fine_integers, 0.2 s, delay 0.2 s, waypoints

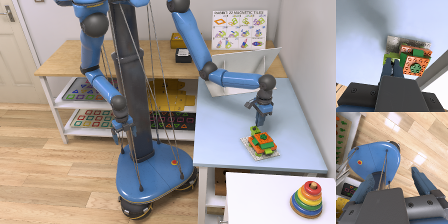R 180 -212 774, 0 0 -100, 0 -100 0, 94. L 578 328 869, 0 0 -100, 94 -34 0, 8. Base. Camera 1236 -593 1756, -68 42 -60, 56 83 -5
17995,-21214,77435,31415,0,-7,9400,57834,32820,86921,25648,18056,-4,767,0,0,0

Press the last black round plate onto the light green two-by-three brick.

18010,-21211,77379,31416,0,-5,9400,57849,32825,85669,25673,18011,20,0,38,-33,-1
